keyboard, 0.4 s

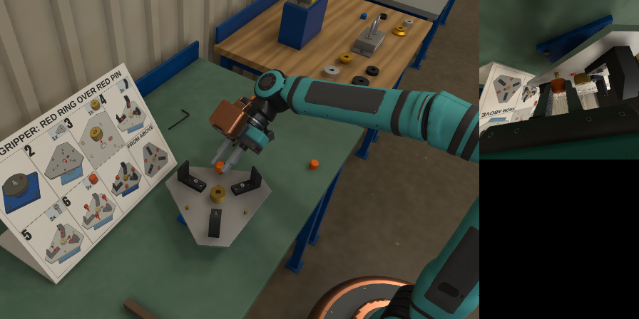R 16 732 687, -55 60 -58, 73 0 -69, 23. Base. Camera 832, 6 72 69, 100 -8 0

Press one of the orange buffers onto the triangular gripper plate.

> d1 f8 x23
